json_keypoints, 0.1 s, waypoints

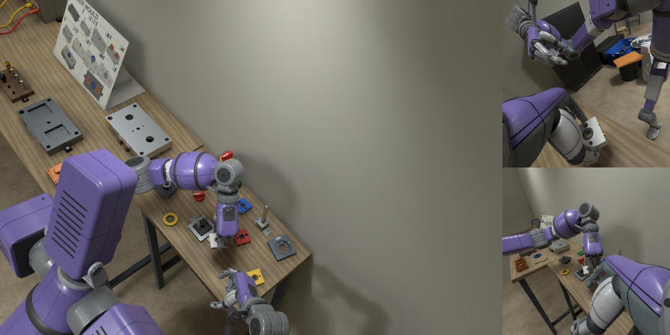R 353 -207 203, -38 54 -76, 82 58 0, 42, tips 15 8 124, 16 86 125, 6 43 74, -10 40 66. L 472 -60 120, -12 6 -99, 50 87 -1, 28, tips 15 -17 124, 15 -75 125, 6 -45 64, -10 -42 56. Base. Camera 52 -519 1310, 45 40 -80, 75 -66 9
{"right": {"points": [397.6, -271.3, 293.5, 327.4, -224.6, 202.7, 377.6, -189.1, 203.0], "thumb": [15.2, 8.1, 124.5], "index": [15.6, 85.9, 125.3], "middle": [6.2, 43.4, 74.2], "ring": [-9.8, 40.2, 66.0]}, "left": {"points": [487.1, -67.0, 238.7, 484.2, -39.5, 119.5, 460.5, -80.9, 120.1], "thumb": [15.3, -17.1, 124.2], "index": [15.2, -75.0, 125.4], "middle": [6.3, -44.5, 63.6], "ring": [-10.1, -42.2, 56.3]}, "base": [0.0, 0.0, 0.000]}

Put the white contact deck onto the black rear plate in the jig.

{"right": {"points": [397.8, -271.0, 293.5, 327.3, -224.4, 202.8, 377.9, -188.6, 203.1], "thumb": [15.2, 7.3, 124.4], "index": [15.6, 86.0, 125.3], "middle": [6.2, 43.7, 74.7], "ring": [-10.0, 40.2, 66.5]}, "left": {"points": [488.9, -60.9, 239.4, 484.2, -38.2, 120.5, 465.1, -65.1, 120.7], "thumb": [16.1, -29.4, 122.3], "index": [16.4, -63.3, 123.5], "middle": [6.3, -44.6, 63.6], "ring": [-10.0, -41.4, 56.7]}, "base": [-0.5, 0.4, 0.000]}
